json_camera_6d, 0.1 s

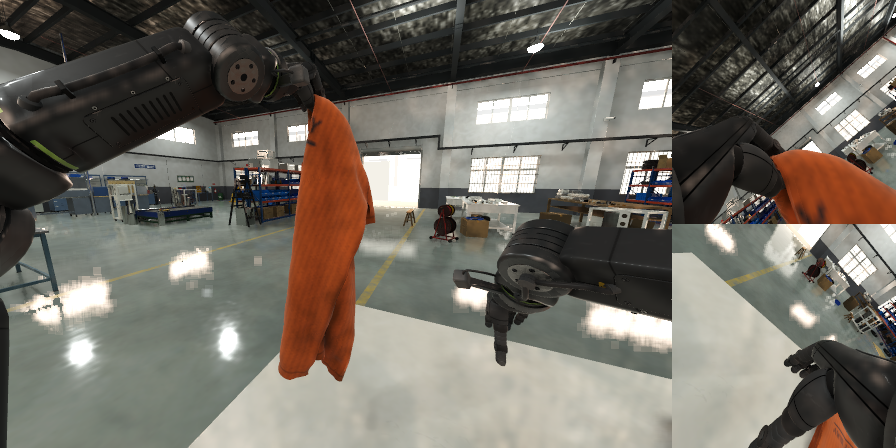R 274 196 383, 0 98 17, 47 -15 87, 81, tips 13 -10 103, 18 89 104, 3 90 105, -11 90 102, -24 88 86. L -28 -223 438, 40 36 84, -23 93 -28, 0, tips 12 -31 105, 18 -44 106, 2 -43 106, -10 -38 103, -24 -40 92. Base. Head 28 10. Camera 1419, 0 -98 -18
{"right": {"position": [0.274, 0.196, 0.383], "rotation": [-0.884, -0.080, 0.461, 0.468, -0.153, 0.870], "gripper": 0.081, "thumb": [0.013, -0.010, 0.103], "index": [0.018, 0.089, 0.104], "middle": [0.003, 0.090, 0.105], "ring": [-0.011, 0.090, 0.102], "little": [-0.024, 0.088, 0.086]}, "left": {"position": [-0.028, -0.223, 0.438], "rotation": [0.886, 0.083, -0.455, -0.232, 0.931, -0.282], "gripper": 0.000, "thumb": [0.012, -0.031, 0.105], "index": [0.018, -0.044, 0.106], "middle": [0.002, -0.043, 0.106], "ring": [-0.010, -0.038, 0.103], "little": [-0.024, -0.040, 0.092]}, "base": [0.000, 0.000, 0.000], "head": [0.487, 0.174]}

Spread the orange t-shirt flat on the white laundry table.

{"right": {"position": [0.275, 0.196, 0.383], "rotation": [-0.883, -0.083, 0.461, 0.469, -0.153, 0.870], "gripper": 0.081, "thumb": [0.013, -0.010, 0.103], "index": [0.018, 0.089, 0.104], "middle": [0.003, 0.090, 0.105], "ring": [-0.011, 0.090, 0.102], "little": [-0.024, 0.088, 0.086]}, "left": {"position": [-0.027, -0.224, 0.437], "rotation": [0.886, 0.085, -0.455, -0.234, 0.931, -0.282], "gripper": 0.000, "thumb": [0.019, -0.071, 0.081], "index": [0.015, -0.019, 0.093], "middle": [0.004, -0.030, 0.099], "ring": [-0.010, -0.039, 0.102], "little": [-0.023, -0.040, 0.092]}, "base": [-0.004, 0.041, 0.019], "head": [0.487, 0.174]}
